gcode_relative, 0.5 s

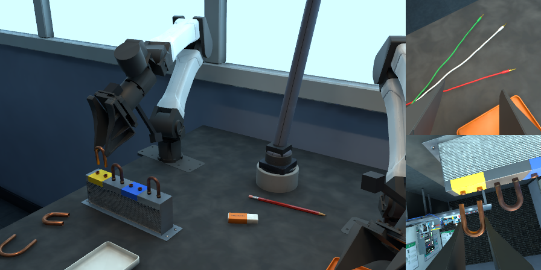R 311 -252 127, 86 4 -51, -2 100 3, 31. L 307 308 87, 67 -21 -71, -52 -82 -25, 75. Camera 820 448 507, -71 -59 -38, -64 77 -1

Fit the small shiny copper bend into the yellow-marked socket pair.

T1 G91 G1 X1.2 Y0.8 Z-0.7 A0.7 B-0.5 C-0.3 S25.8
